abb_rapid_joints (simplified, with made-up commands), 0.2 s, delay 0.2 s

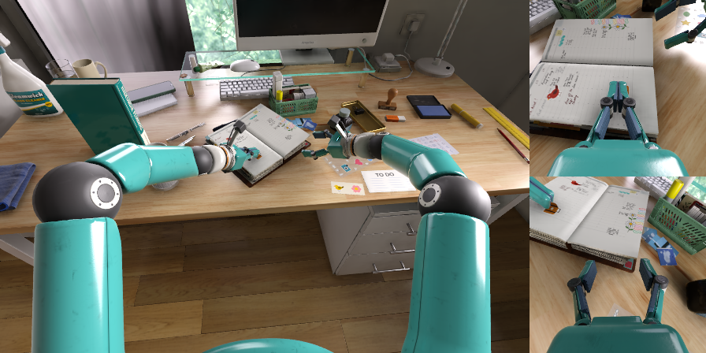R joints 13 57 60 57 44 59, 751 -178 43, 58 67 -47, 81 -54 24, 70. L joints -7 50 86 96 16 41, 708 11 52, 64 -57 -52, -70 -70 -10, 0. Torso joints 468. Camera 138 -3 603, 65 -2 -76, -4 -100 0
T_ROB_R: MoveAbsJ [12.8,57.3,60.3,57.0,44.0,58.8], v10, fine, tool0;
T_ROB_R: g_MoveTo 70.2;
T_ROB_L: MoveAbsJ [-6.8,50.2,86.4,95.7,16.1,41.3], v10, fine, tool0;
T_ROB_L: g_MoveTo 0.1;
Set_torso [468.3];

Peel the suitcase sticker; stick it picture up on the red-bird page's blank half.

T_ROB_R: MoveAbsJ [12.8,57.3,60.2,57.0,44.0,58.9], v10, fine, tool0;
T_ROB_L: MoveAbsJ [-6.8,50.4,86.5,97.2,15.9,39.6], v30, fine, tool0;
T_ROB_L: g_MoveTo 24.1;
